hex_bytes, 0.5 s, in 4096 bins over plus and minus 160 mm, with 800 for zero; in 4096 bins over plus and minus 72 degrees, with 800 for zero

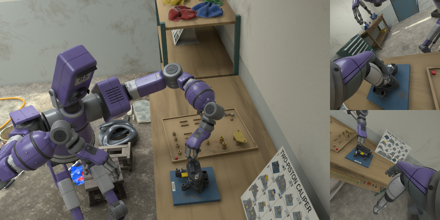R -299 925 1005, 1 100 0, 99 -1 -14, 96, tips 15 -12 123, 21 106 124, 4 106 125, -13 107 122. L 43 1074 1236, -5 100 -5, 75 7 66, 6, tips 17 -37 123, 24 -56 125, 6 -59 124, -10 -43 56. Base. Camera 2014, -4 55 83, 100 7 0

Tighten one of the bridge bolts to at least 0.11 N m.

8008008008008008000008008008008008008008008008008008008008228077C97F07CF472E8682A89D83680F7A381A805794824800800800800800800
